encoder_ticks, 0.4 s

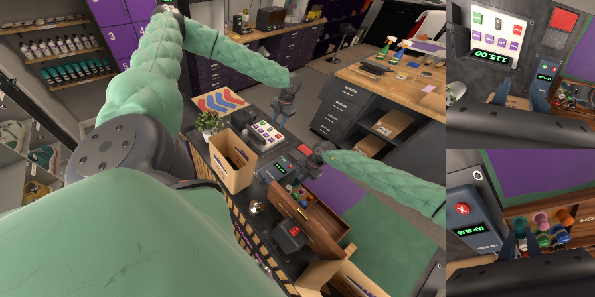R joints 76 7 -108 83 -82 72 75, 641 184 952, -34 1 -94, -2 -100 0, 21. L joints 105 64 -124 110 89 -68 44, 703 430 1133, 0 0 -100, 0 -100 0, 40. Torso joints 939. Base. Head 55 50. Camera 111 71 1693, 36 52 -77, 82 -57 -1
2908,2129,815,2995,1110,2870,2905,21,3241,2780,634,3295,3057,1274,2545,40,939,0,0,2048,2673,2617

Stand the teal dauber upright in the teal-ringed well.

2903,2126,812,2989,1106,2866,2903,19,3241,2780,634,3295,3057,1274,2545,40,939,0,0,2048,2674,2616
